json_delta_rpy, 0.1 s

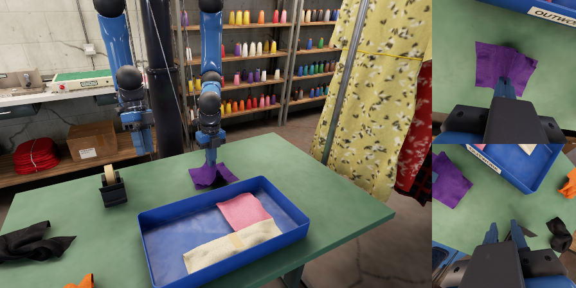R 542 -223 166, 37 0 -93, 66 -70 26, 30. L 553 0 64, 5 -1 -100, 4 -100 1, 3. Base. Camera 1226 -285 548, -79 36 -49, 42 91 -1

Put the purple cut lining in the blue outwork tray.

{"left": {"position": {"x": 0.6, "y": 0.4, "z": 4.6}, "rotation": {"roll": -0.1, "pitch": -0.3, "yaw": 0.1}, "grip": 0.04}}
